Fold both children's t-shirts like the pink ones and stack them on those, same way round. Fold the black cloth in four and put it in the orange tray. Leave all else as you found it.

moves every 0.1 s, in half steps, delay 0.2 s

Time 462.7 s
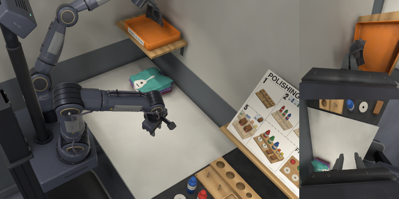C545 R516770468507597521440521422034e442686431 L516716632559571539441571461003e413700578

hold
hold
hold
hold
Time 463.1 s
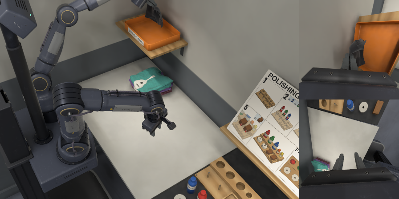C545 R516770468507597521440521422034e442686431 L516716632559571539441571461003e413700578

L512506507
L526512516
L532518521
L527516518
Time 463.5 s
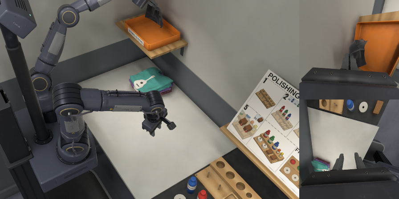C545 R516770468507597521440521423034e442686431 L517717633559570539441571461003e415701578

L520516513
L514516508
L510518507
L505518504
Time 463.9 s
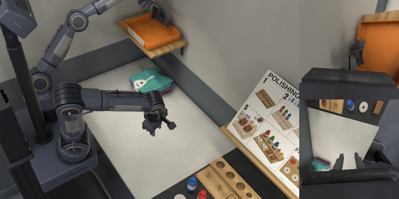C545 R516770468507597521440521422034e442686431 L523721637559571539441571461003e424708580

L499520502
L496520500
L493520497
L490520493
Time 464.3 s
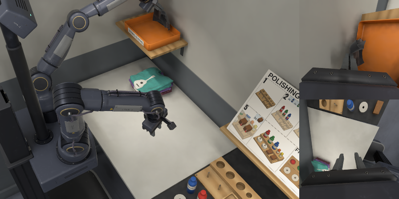C545 R516770468507597521440521423034e442686431 L525725638559571539441571461003e424709581

L488516493
L484512491499502502500
L481510489
L479510489498500504500
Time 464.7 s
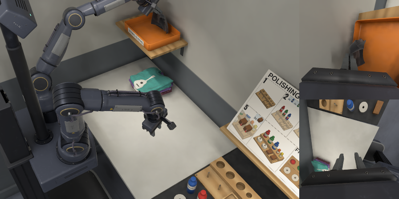C545 R516770468507597521440521422034e442686431 L523729637559571539441571461003e420705581

L478510486
L480510487497500503500
L478512486496500505500
L477514488495500507500
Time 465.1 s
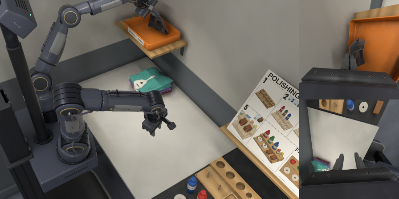C545 R516770468507597521440521422034e442686431 L519732634558572538440569461003e415702580

L478516486497500507500
L478518486497500507500
L480518487495500507500
L479520489495500507500
